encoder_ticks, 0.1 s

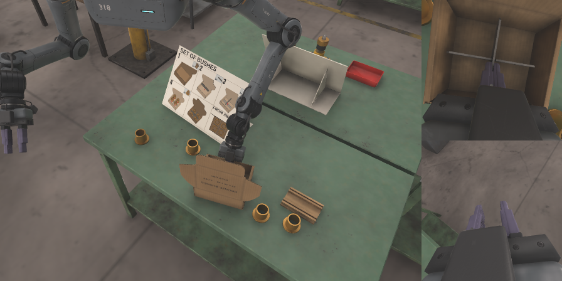R joints -17 10 23 126 -55 -44 36, 453 -296 328, 76 20 -61, 26 -97 0, 32. L joints -36 46 -21 101 0 -24 42, 256 349 56, 49 -8 -87, -16 -99 1, 2. Torso joints 720. Base. Camera 923 388 1093, -62 -10 -78, -17 99 1
1853,2158,2309,3477,1418,1550,2452,32,1639,2575,1808,3196,2044,1777,2528,2,720,0,0,2048

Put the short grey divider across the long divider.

1853,2158,2309,3477,1418,1551,2452,32,1644,2570,1805,3186,2045,1781,2524,0,720,0,0,2048
